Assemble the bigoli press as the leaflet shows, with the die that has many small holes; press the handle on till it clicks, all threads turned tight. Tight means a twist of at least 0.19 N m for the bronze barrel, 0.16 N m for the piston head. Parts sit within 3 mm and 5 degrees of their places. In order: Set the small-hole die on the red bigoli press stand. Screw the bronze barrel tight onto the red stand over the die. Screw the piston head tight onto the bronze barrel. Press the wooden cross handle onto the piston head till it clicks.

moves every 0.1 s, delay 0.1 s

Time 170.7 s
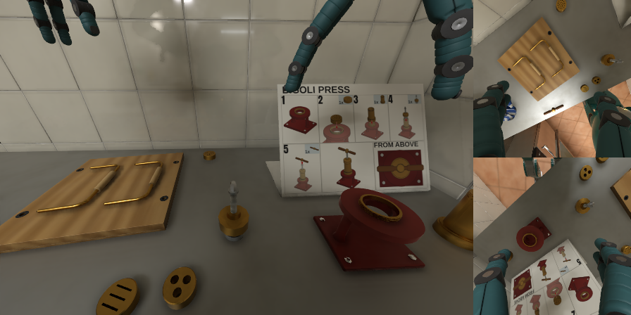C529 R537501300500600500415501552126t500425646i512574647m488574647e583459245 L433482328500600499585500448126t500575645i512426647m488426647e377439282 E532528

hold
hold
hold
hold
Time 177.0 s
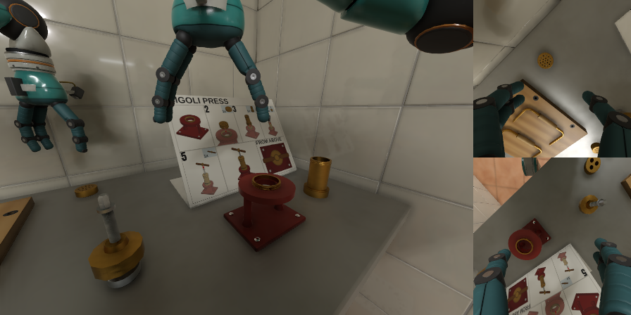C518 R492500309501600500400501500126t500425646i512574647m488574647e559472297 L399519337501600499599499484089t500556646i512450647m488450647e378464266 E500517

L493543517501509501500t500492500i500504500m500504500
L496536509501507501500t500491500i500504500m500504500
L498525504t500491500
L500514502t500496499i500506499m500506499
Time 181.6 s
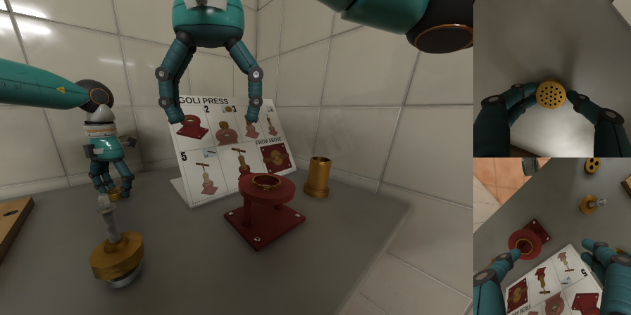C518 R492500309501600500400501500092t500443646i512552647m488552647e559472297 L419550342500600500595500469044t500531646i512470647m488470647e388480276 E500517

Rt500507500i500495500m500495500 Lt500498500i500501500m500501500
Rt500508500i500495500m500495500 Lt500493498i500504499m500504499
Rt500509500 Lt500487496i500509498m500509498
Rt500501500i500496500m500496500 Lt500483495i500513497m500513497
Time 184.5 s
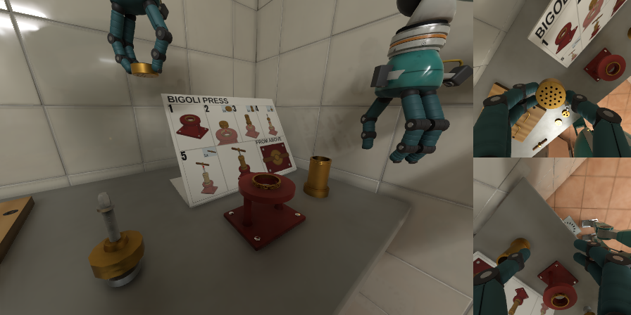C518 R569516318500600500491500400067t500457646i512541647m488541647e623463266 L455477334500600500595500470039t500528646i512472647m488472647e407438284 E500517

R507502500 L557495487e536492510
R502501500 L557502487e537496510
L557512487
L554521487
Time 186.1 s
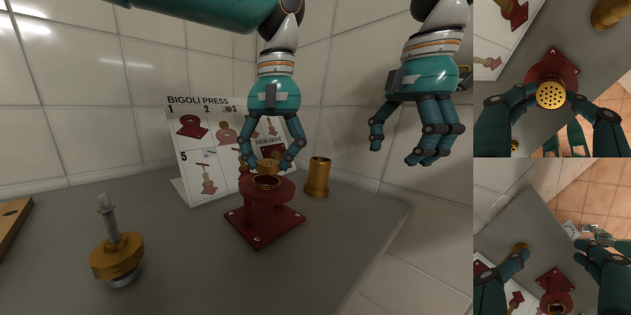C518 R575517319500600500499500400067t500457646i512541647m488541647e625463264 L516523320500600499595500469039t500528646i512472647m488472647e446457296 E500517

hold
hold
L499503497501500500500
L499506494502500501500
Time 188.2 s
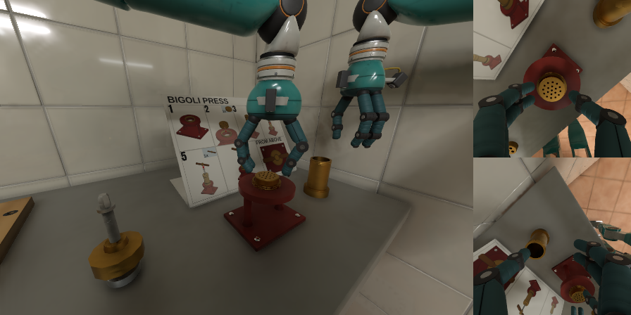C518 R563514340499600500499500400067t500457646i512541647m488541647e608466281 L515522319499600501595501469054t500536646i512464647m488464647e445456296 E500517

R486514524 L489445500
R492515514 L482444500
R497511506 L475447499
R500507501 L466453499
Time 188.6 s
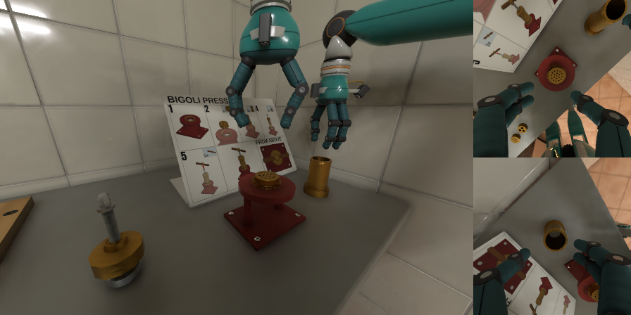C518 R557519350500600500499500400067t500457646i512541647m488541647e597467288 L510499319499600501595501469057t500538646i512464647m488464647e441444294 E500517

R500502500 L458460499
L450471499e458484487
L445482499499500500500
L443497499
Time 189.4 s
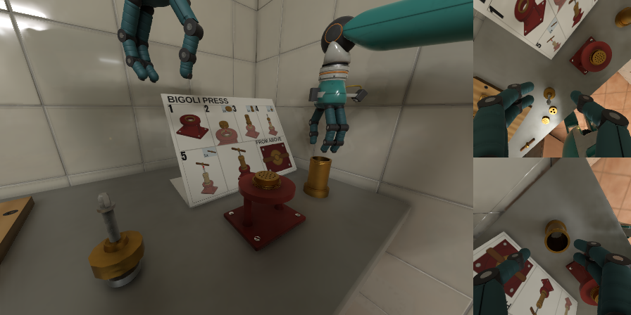C518 R557520351500600500499500400067t500457646i512541647m488541647e597468288 L469484317500600501595500469057t500538646i512464647m488464647e404438282 E500517

L463545499499500500500
L469551499e476519487
L475554499e482518490
L481556499
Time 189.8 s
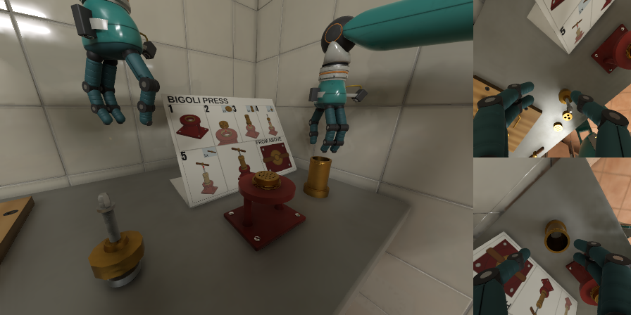C518 R557521351500600500499500400067t500457646i512541647m488541647e597468288 L452504317500600500595500469057t500538646i512464647m488464647e390447276 E500517

L486557499
L492550500
L496542500
L498529500
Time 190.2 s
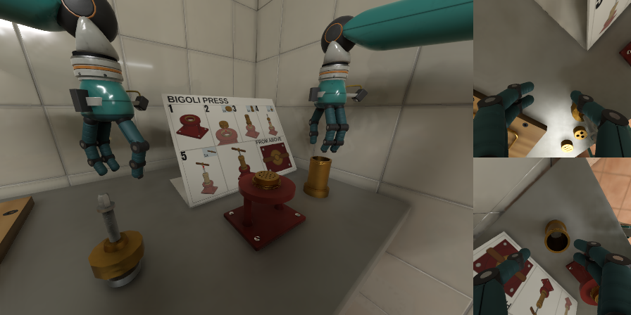C518 R557520351500600500499500400067t500457646i512541647m488541647e597468288 L446527316500600500595500469057t500538646i512464647m488464647e386457274 E500517

L499517500
L500508499
hold
hold
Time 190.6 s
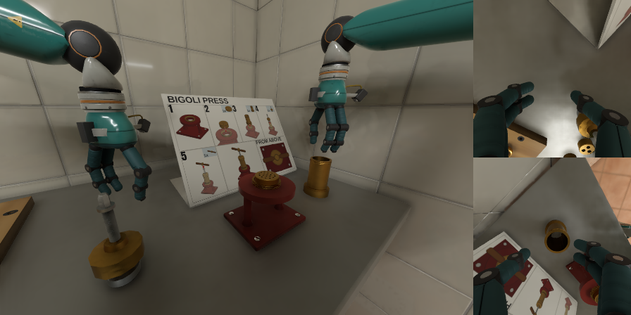C518 R557520351500600500499500400067t500457646i512541647m488541647e597468288 L445536316500600500595500469057t500538646i512464647m488464647e386461275 E500517

hold
R501505496
R503511492
R503521494
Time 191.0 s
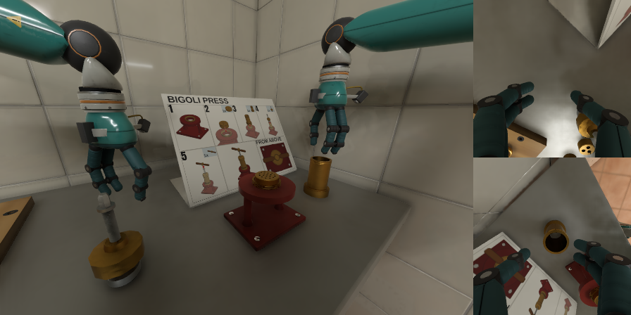C518 R557522349500600500499500400067t500457646i512541647m488541647e598469288 L445536316500600500595500469057t500538646i512464647m488464647e386461275 E500517

R501528498
R499527500
R500520500
R500510500
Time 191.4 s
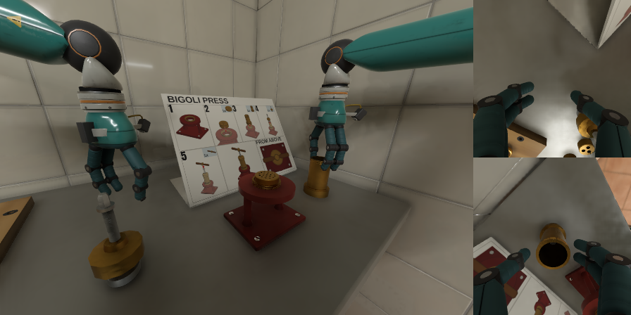C518 R558531348500600500499500400067t500457646i512541647m488541647e599474287 L445536316500600500595500469057t500538646i512464647m488464647e386461275 E500517

L500500500
R500500500
R500500500
Rt500504500i500496500m500496500
Rt500505500i500495500m500495500
Rt500505500i500495500m500495500
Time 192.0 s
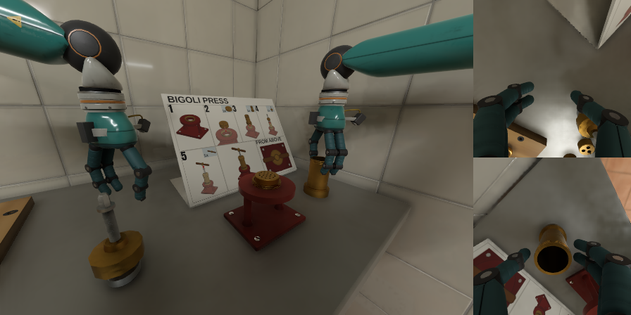C518 R558534348500600500499500400066t500458646i512541647m488541647e600475286 L445536316500600500595500469057t500538646i512464647m488464647e386461275 E500517

Rt500505500i500495500m500495500
Rt500505500i500495500m500495500
Rt500505500i500495500m500495500
Rt500505500i500495500m500495500
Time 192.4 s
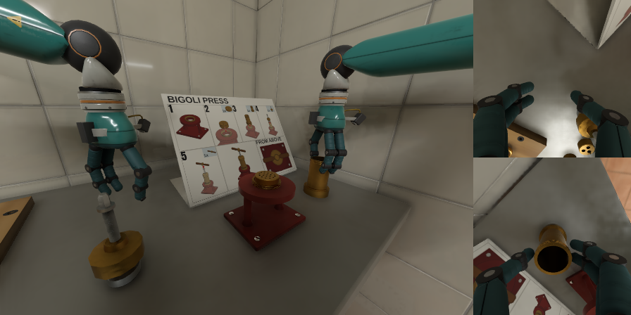C518 R558534348500600500499500400053t500464646i512535647m488535647e600475287 L445536316500600500595500469057t500538646i512464647m488464647e386461275 E500517

Rt500505500i500495500m500495500
Rt500505500i500495500m500499500
Rt500501500i500499500m500499500
Rt500513497i500491498m500490498
Rt500525492i500481495m500480495
R500499500t500532487i500475492m500474492
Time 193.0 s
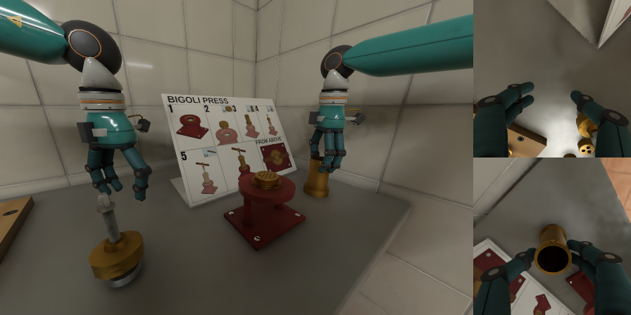C518 R558534348500600500499500400043t500470646i512530647m488531647e600475287 L445536316500600500595500469057t500538646i512464647m488464647e386461275 E500517

R500494500i500475492
R499486499500499500500t500533486i500474491m500473491
R495472497500496500500
R489462493500491500500
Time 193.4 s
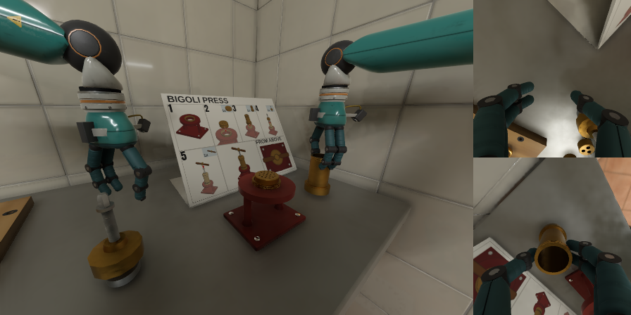C518 R557531348500600500500500400041t500471645i512529647m488530647e600474286 L445536316500600500595500469057t500538646i512464647m488464647e386461275 E500517

R480455486500483500500
R471455480500476500500e495478503
R465459476500473500500e492479504
R462464474500473500500e489483505
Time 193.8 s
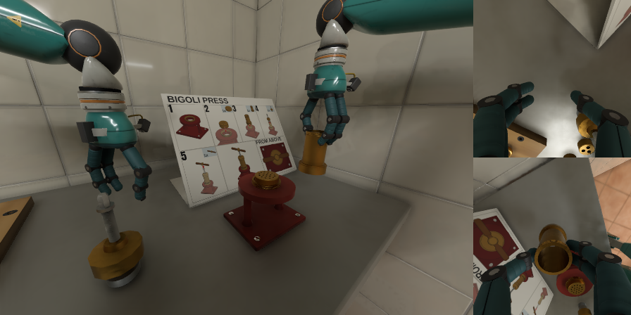C518 R548513342500600500528500404041t500471645i512529647m488530647e598466287 L445536316500600500595500469057t500538646i512464647m488464647e386461275 E500517

R460468472500473500500e485487507
R459472472500473500500e483488507
R456478471500473500500e479484508
R456483471500474500500e478482507
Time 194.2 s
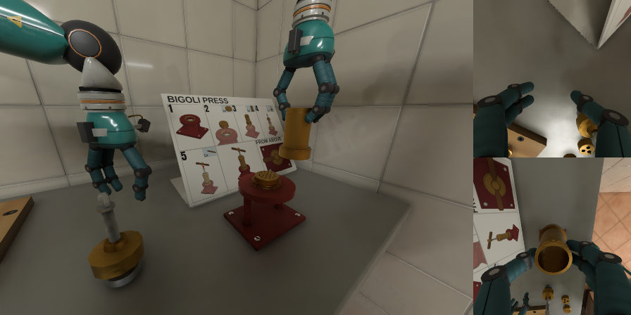C518 R530500330500600501564501423041t500471645i512529647m488530647e592460290 L445536316500600500595500469057t500538646i512464647m488464647e386461275 E500517

R462496474499477500500e480491506
R470505480499482501500e485500505
R483512488499489500500
R493511495500495500500
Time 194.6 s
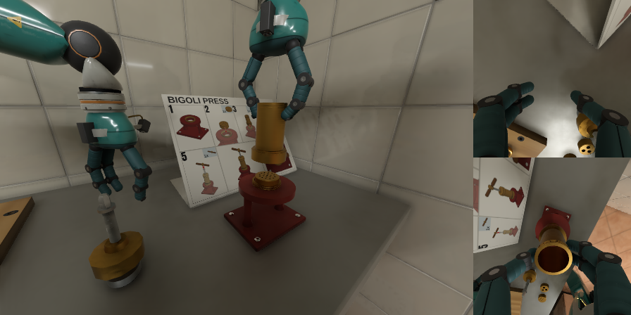C518 R515500320499600500584500447041t500471645i512529647m488530647e584456293 L445536316500600500595500469057t500538646i512464647m488464647e386461275 E500517

R498505499
hold
hold
hold
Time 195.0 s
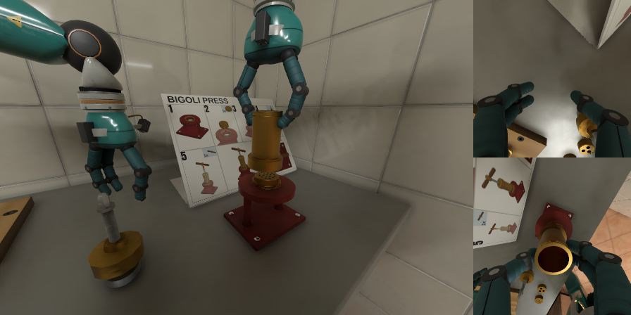C518 R514503319500600500586500449041t500471645i512529647m488530647e583458294 L445536316500600500595500469057t500538646i512464647m488464647e386461275 E500517

R502502501500501500500
R503506502499502501500
R504509502498503501500
R504509503499503501500 L500500500
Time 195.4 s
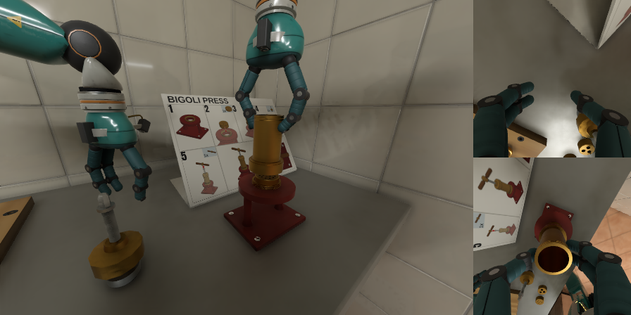C518 R515505320499600499585500447041t500471645i512529647m488530647e584459293 L445536316500600500595500469057t500538646i512464647m488464647e386461275 E500517

R503509502499502500500
R501506500
R500505499
R500505500
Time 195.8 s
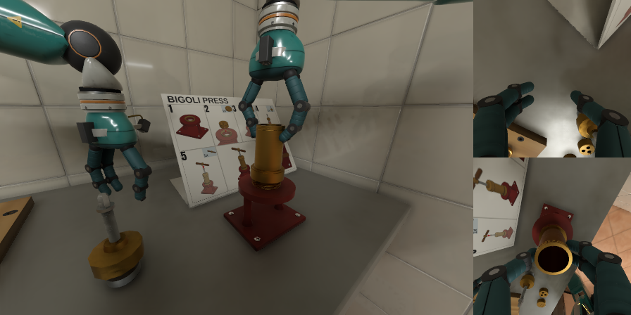C518 R516509320499600498584500445041t500471645i512529647m488530647e585462293 L445536316500600500595500469057t500538646i512464647m488464647e386461275 E500517

R500505500
R499502500
R501501500
R501501500500502500500
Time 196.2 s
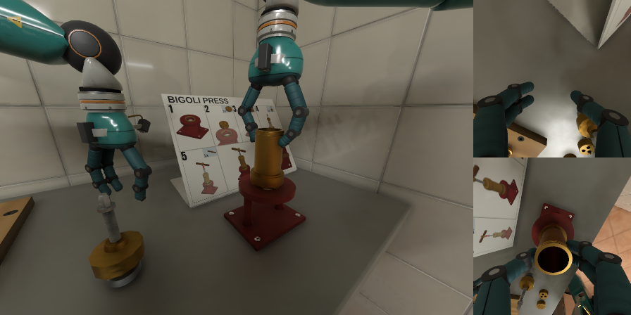C518 R516511320499600498584500445041t500471645i512529646m488530647e585463293 L445536316500600500595500469057t500538646i512464647m488464647e386461275 E500517

R501501500500512500500
R501501501500524500500
R502500501500539500500
R502500501500550500500e505497498
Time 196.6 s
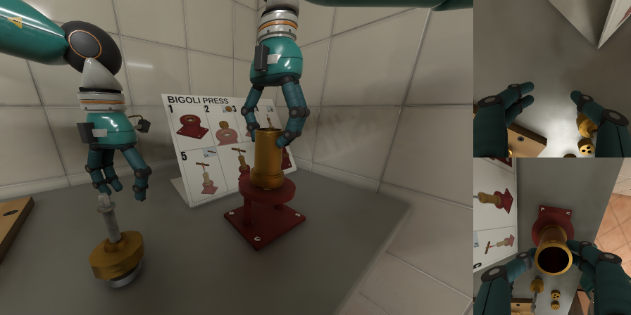C518 R516511320498600498567500426041t500471645i512529646m488530646e585463293 L445536316500600500595500469057t500538646i512464647m488464647e386461275 E500517

R503501501500555500500
R503501500500557500500
R503500500499557500500e505497498
R503500500499557500500
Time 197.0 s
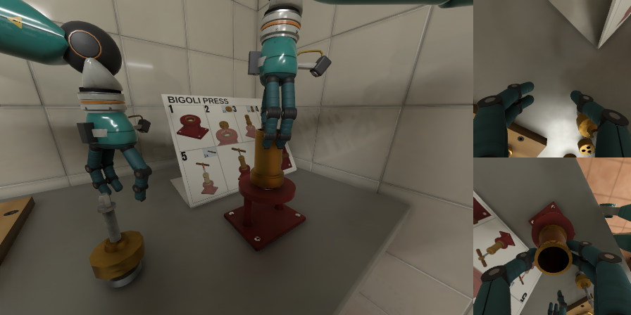C518 R516511320497600500493500400041t500471645i512529646m488530647e586463293 L445536316500600500595500469057t500538646i512464647m488464647e386461275 E500517

R503500500500557500500
R503500500500557500500
R503500500499557500500t500531487e502496499
R503500499499556500500
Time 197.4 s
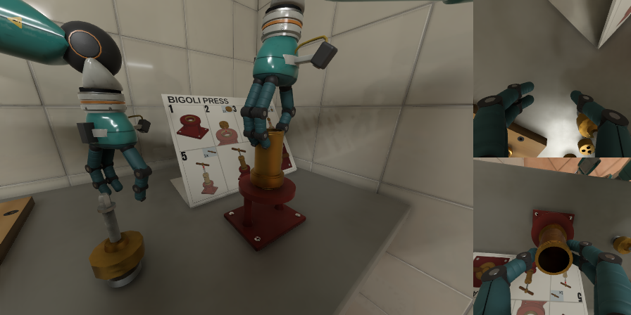C518 R517511320498600502421499439041t500472645i512530646m488531647e587462293 L445536316500600500595500469057t500538646i512464647m488464647e386461275 E500517

R502500499500556500500
R502500499500557500500
R502500499499557500500e499496500
R502500499499557500500
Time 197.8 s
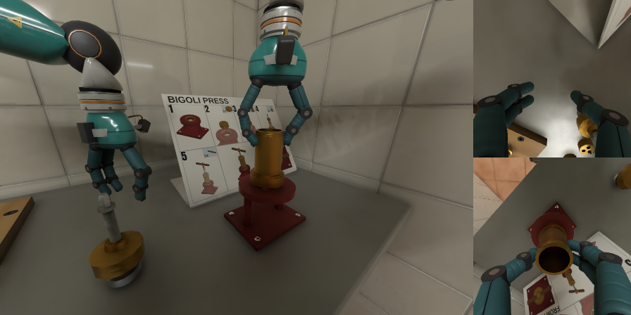C518 R516511319499600503401499517041t500472645i512530646m488531647e587461293 L445536316500600500595500469057t500538646i512464647m488464647e386461275 E500517

R502500499499557500500
R501500499499557500500e499496500
R501500500499557500500
R501500500499557500500
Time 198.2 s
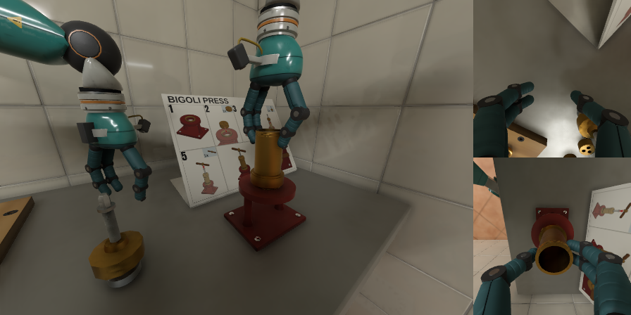C518 R516511319501600502447499585041t500472645i512530646m488531647e586459293 L445536316500600500595500469057t500538646i512464647m488464647e386461275 E500517

R501500500499556500500
R501500500499557499500
R501500500499557499500e499495500
R501500500499557500500
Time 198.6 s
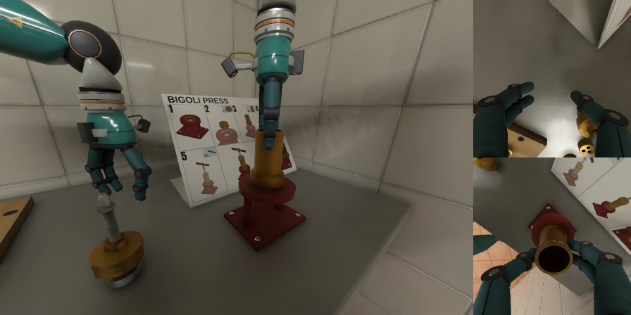C518 R515511319502600500527500596041t500472645i512530646m488531647e584459293 L445536316500600500595500469057t500538646i512464647m488464647e386461275 E500517

R502500501499556500500
R502500501499557500500
R502500501499556500500e501496499
R502499501499555500500
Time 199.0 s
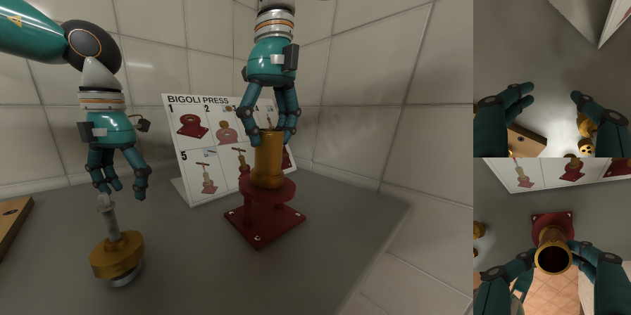C518 R515511320501600498590500544041t500471645i512529646m488530646e584457293 L445536316500600500595500469057t500538646i512464647m488464647e386461275 E500517

R502499500499545500500
R502499500500532500500
R502499500500517500500
hold
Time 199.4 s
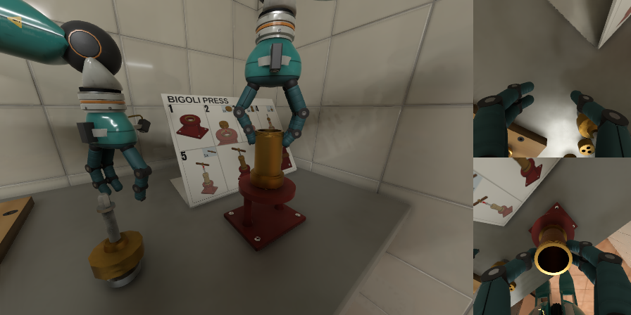C518 R515512320500600498600500491041t500471645i512529646m488530646e584456293 L445536316500600500595500469057t500538646i512464647m488464647e386461275 E500517

hold
R501501500t500524492i500480494m500479494
Rt500508498i500493499m500493499
Rt500499500i500501500m500501500
R501501500500498500500t500498500i500502500m500502500
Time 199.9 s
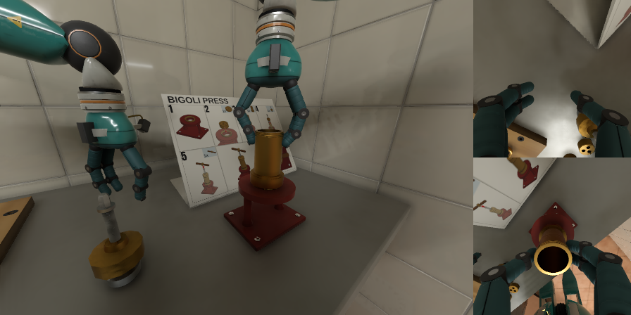C518 R516512320500600498599500485043t500469645i512529646m488530647e584456293 L445536316500600500595500469057t500538646i512464647m488464647e386461275 E500517

R500501499500489500500t500498500i500504500m500504500
R500500499500477500500t500497500i500504500m500504500
R500499499500462500500t500495500i500505500m500504500e500499500
R500499499501450500500t500495500
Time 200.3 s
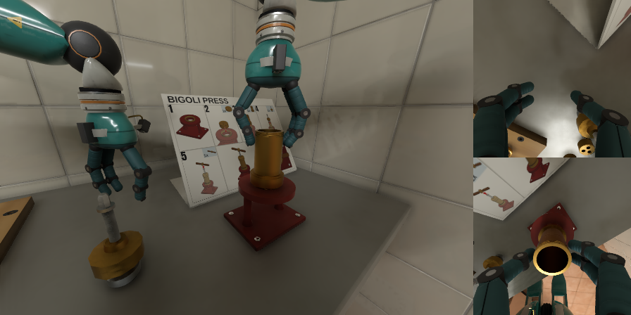C518 R516512320500600498600500509051t500466645i512533646m488534647e584457293 L445536316500600500595500469057t500538646i512464647m488464647e386461275 E500517

R500499499501445500500t500497500
R501499499500445500500t500499500
R501499499500445500500e502500499
R501500499500444500500
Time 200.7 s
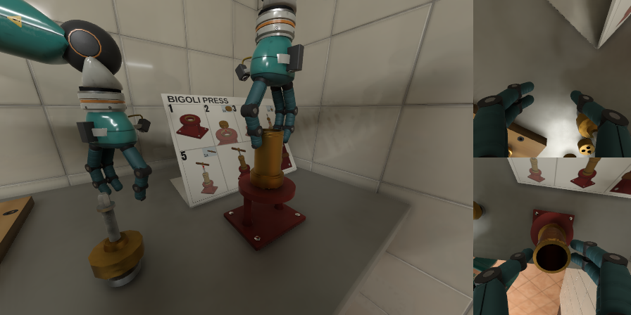C518 R516511320502600499562500578057t500462645i512536646m488536646e584457293 L445536316500600500595500469057t500538646i512464647m488464647e386461275 E500517

R501500500501444500500
R501501500501445500500
R501499500500444500500
R501499500500444499500e500499500
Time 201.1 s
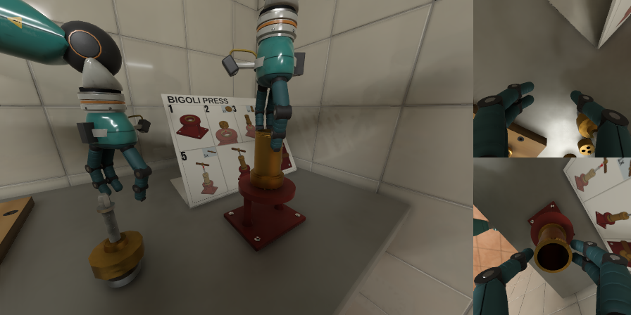C518 R516511320502600501485499599057t500462645i512536646m488536646e585459293 L445536316500600500595500469057t500538646i512464647m488464647e386461275 E500517

R500500500501444500500
R500500500501444500500
R501500501500445500500
R501500501500445500500e502501499
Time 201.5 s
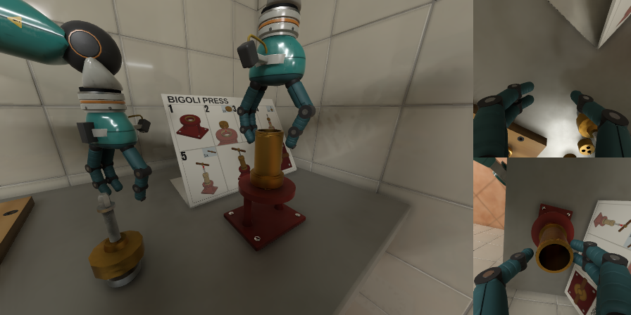C518 R517511320501600503417499555057t500462645i512536646m488536646e586459293 L445536316500600500595500469057t500538646i512464647m488464647e386461275 E500517

R500500501501444500500
R500500500501444500500
R500501500500445499500
R500500501501445499500e501500500
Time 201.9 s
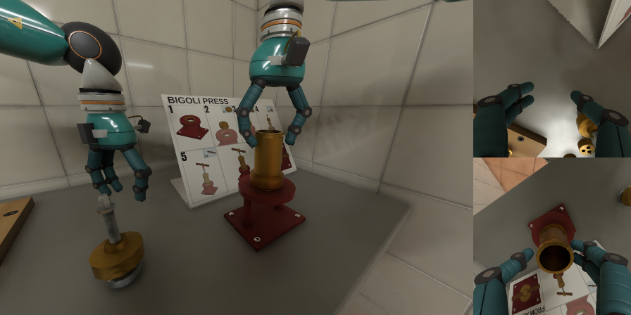C518 R517512320499600502403499476057t500462645i512536646m488536646e587461292 L445536316500600500595500469057t500538646i512464647m488464647e386461275 E500517

R499500501501444500500
R500500501500446500500
R500499501500456500500
R500500500500468500500
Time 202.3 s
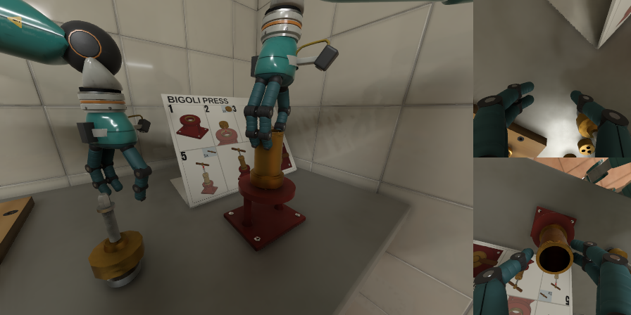C518 R517511320498600501449500414057t500462645i512536646m488536646e587462293 L445536316500600500595500469057t500538646i512464647m488464647e386461275 E500517

R499500500500483500500
hold
R500500500
hold
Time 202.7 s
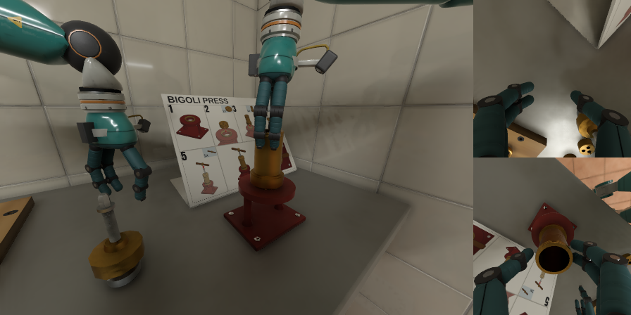C518 R516511320497600500469499405057t500462645i512536646m488536646e586462293 L445536316500600500595500469057t500538646i512464647m488464647e386461275 E500517

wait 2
Rt500505500i500495500m500495500
hold
Rt500505500i500495500m500495500
Rt500505500i500495500m500499500
Rt500505500i500495500m500501500
